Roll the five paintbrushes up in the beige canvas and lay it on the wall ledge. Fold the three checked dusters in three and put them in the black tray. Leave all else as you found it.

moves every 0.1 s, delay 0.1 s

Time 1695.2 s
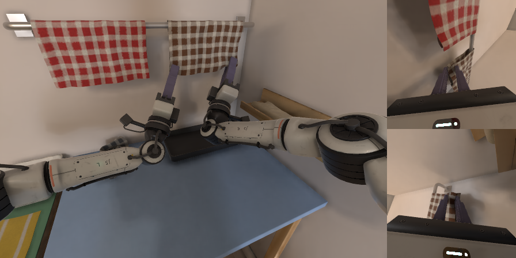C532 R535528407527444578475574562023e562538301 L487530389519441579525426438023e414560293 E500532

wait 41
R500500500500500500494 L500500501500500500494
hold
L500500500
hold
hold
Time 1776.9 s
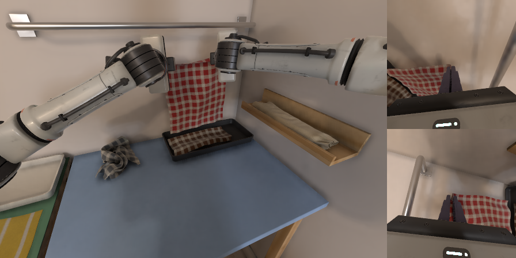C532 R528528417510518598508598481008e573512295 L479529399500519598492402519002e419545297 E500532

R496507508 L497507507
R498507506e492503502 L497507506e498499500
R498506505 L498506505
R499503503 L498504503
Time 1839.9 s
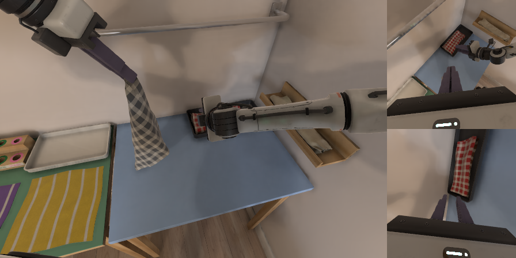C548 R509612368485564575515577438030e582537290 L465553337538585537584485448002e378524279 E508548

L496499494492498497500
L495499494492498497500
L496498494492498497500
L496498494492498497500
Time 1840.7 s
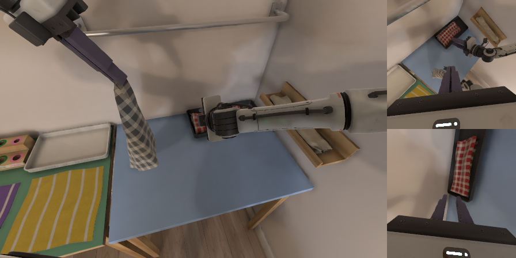C548 R509612368485564575515577438030e582537290 L461551331544588519585466459002e377524278 E508548

L495498493492498498500
L495498492492499499500e500495499
L495499492492500500500e500497500
L495499491493501501500e502497502
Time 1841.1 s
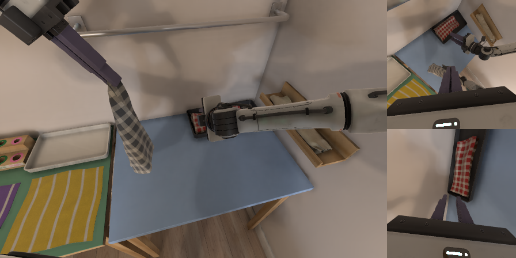C548 R509612368485564575515577438030e582537290 L459551328546588510585459466002e377524277 E508548

L494499491493501501500e502498502
L494498490492501502500
L494499490492501502500
L495499491492501501500
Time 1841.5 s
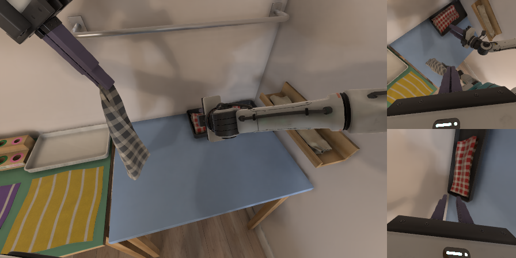C548 R509612368485564575515577438030e582537290 L456550324545589499585457470002e378523278 E508548

L494499491492501501500
L495499491493501501500
L496499493494500501500
L497500495496500501500
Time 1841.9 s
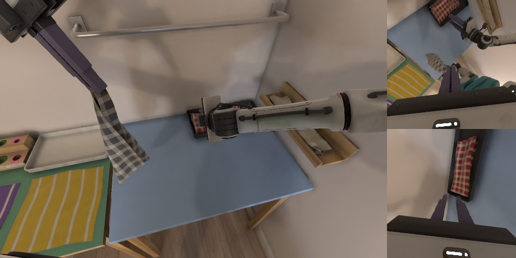C548 R509612368485564575515577438030e582537290 L454550320543589488585455473002e379523279 E508548

L498500497497500501500
hold
hold
hold
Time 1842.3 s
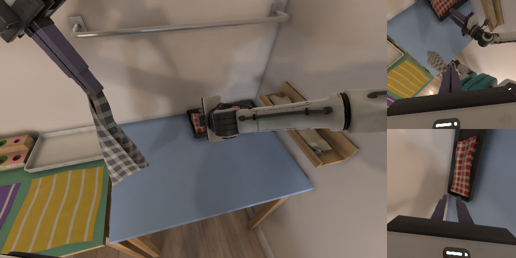C548 R509612368485564575515577438030e582537290 L453550319542589484586455475002e379523280 E508548

hold
hold
hold
hold
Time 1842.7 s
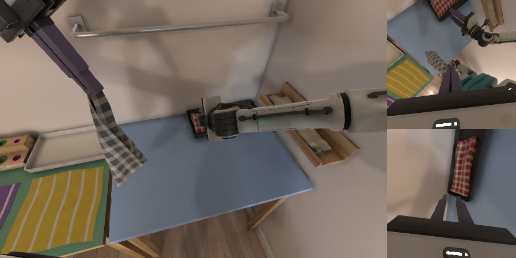C548 R509612368485564575515577438030e582537290 L453550319542589484586455475002e379523280 E508548

hold
hold
hold
hold
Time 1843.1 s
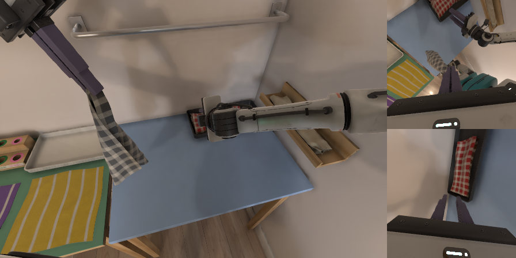C548 R509612368485564575515577438030e582537290 L453550319542589484586455475002e379523280 E508548

hold
hold
hold
hold
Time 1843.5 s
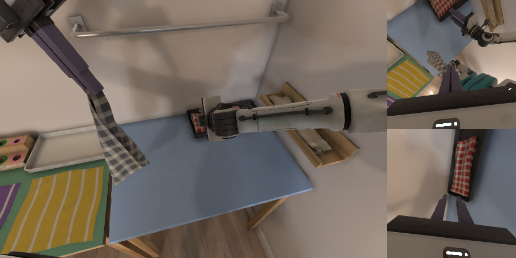C548 R509612368485564575515577438030e582537290 L453550319542589484586455475002e379523280 E508548

hold
hold
hold
hold
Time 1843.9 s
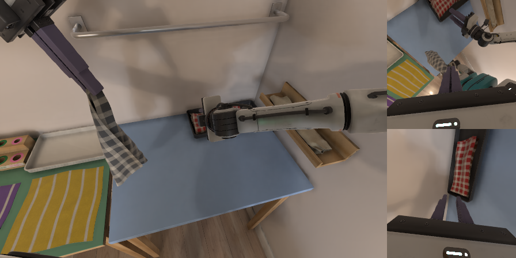C548 R509612368485564575515577438030e582537290 L453550319542589484586455475002e379523280 E508548

hold
hold
hold
hold
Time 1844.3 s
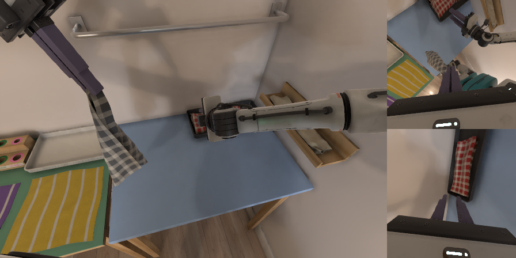C548 R509612368485564575515577438030e582537290 L453550319542589484586455475002e379523280 E508548

hold
hold
hold
hold
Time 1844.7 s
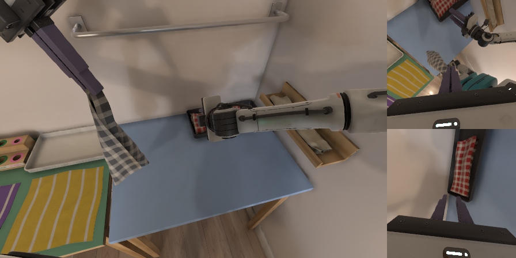C548 R509612368485564575515577438030e582537290 L453550319542589484586455475002e379523280 E508548

hold
hold
hold
hold
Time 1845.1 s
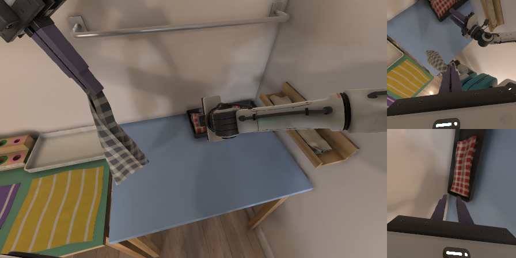C548 R509612368485564575515577438030e582537290 L453550319542589484586455475002e379523280 E508548

hold
hold
hold
hold
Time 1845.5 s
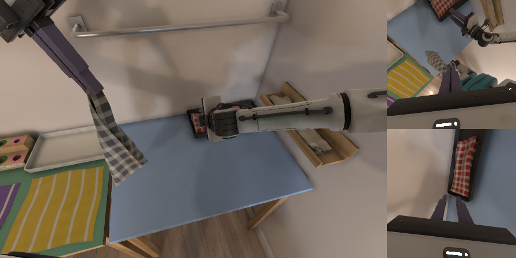C548 R509612368485564575515577438030e582537290 L453550319542589484586455475002e379523280 E508548

hold
hold
hold
hold
hold
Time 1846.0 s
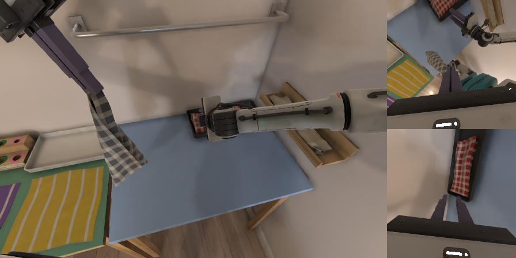C548 R509612368485564575515577438030e582537290 L453550319542589484586455475002e379523280 E508548

hold
hold
hold
hold
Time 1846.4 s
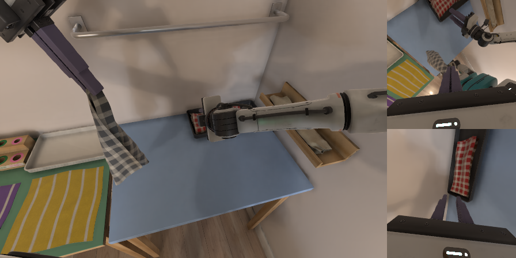C548 R509612368485564575515577438030e582537290 L453550319542589484586455475002e379523280 E508548

hold
hold
hold
hold
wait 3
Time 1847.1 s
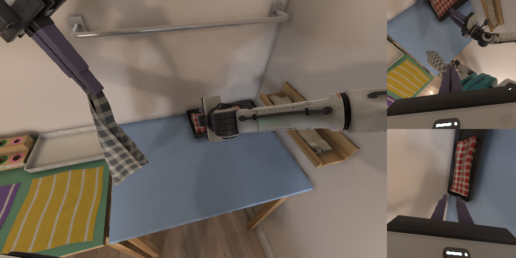C548 R509612368485564575515577438030e582537290 L453550319542589484586455475002e379523280 E508548

hold
hold
hold
hold
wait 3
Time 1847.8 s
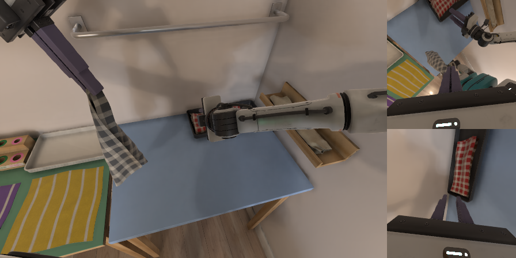C548 R509612368485564575515577438030e582537290 L453550319542589484586455475002e379523280 E508548

hold
hold
hold
hold
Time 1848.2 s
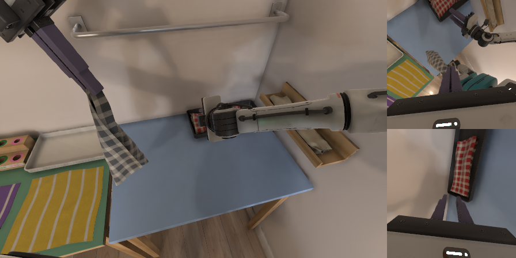C548 R509612368485564575515577438030e582537290 L453550319542589484586455475002e379523280 E508548

hold
hold
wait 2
R498499497498499501500
R496499494497499502500
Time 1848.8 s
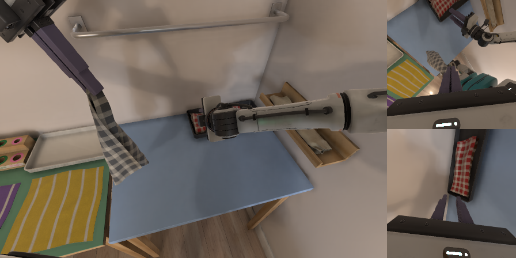C548 R509612368485564575515577438030e582537290 L453550319542589484586455475002e379523280 E508548

R493498490495498505500
R489497485492496507500
R487496481490496508500
R485496479489495509500
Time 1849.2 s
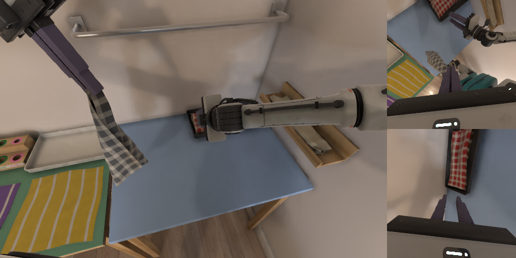C548 R505611363476570568512571431030e584535290 L453550319542589484586455475002e379523280 E508548

R483496477488495510500
R484495478488495510500
R484495477489495510500e506490497
R484496477489495509500e504493498
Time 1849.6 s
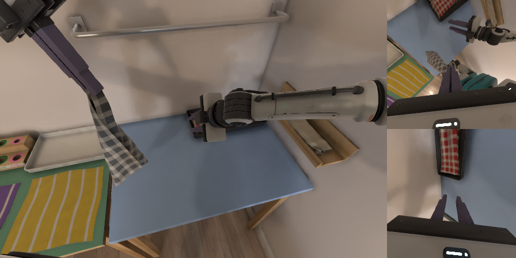C548 R498609353461575553508560420030e588532288 L453550319542589484586455475002e379523280 E508548

R484496478488495509500e504496498
R484496478488495510500
R485497478488495510500
R484496477488495510500
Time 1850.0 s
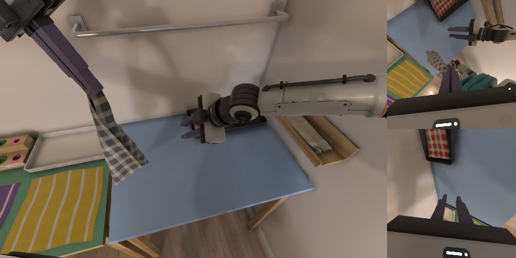C548 R491607343447577536506546411030e590530287 L453550319542589484586455475002e379523280 E508548

R484495477488495510500
R484496477488495510500
R484496478488495510500
R484496477488495510500e502520498
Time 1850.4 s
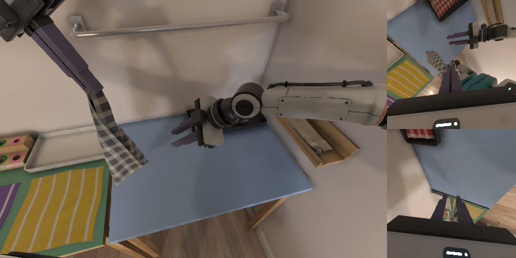C548 R484605333433572518507530405030e593536286 L453550319542589484586455475002e379523280 E508548

R484496477489495510500
R484496477489495510500
R484496477488495510500
R484496478488495510497
